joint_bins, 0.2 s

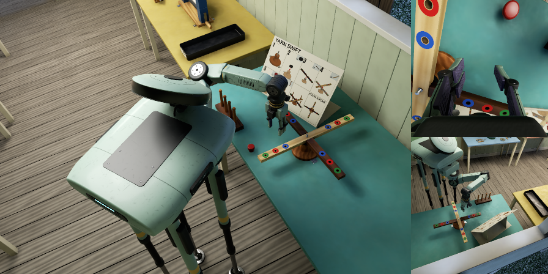R joints -39 107 71 126 65 95 -80, 538 -172 122, 0 0 -100, 19 98 0, 54. Torso joints 589. Base. Camera -428 -619 1317, 49 44 -75, 55 -83 -14

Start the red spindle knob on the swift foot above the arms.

128 128 128 128 128 128 128 114 128 111 101 142
